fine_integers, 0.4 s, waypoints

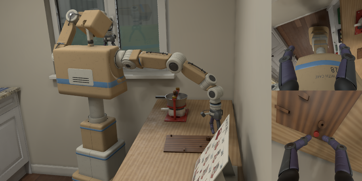R 29 -788 52, 0 0 -100, 76 66 0, 29, tips 0 -23 146, 0 23 147. L 281 38 422, 0 0 -100, 0 -100 0, 126, tips 0 75 146, 0 -74 147. Base. Camera -1490 -1182 783, 83 48 -29, 48 -87 -7
2857,-78839,5197,-13045,-28576,-77,2944,0,-2328,14627,0,2276,14671,28083,3842,42235,-31403,4,35,12610,0,7455,14602,0,-7402,14657,0,0,0

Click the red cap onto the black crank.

2778,-78949,2534,-13030,-28592,58,2995,0,-2337,14625,0,2284,14647,28077,3834,42231,-31401,4,37,12610,0,7455,14602,0,-7402,14657,-16,5,-2
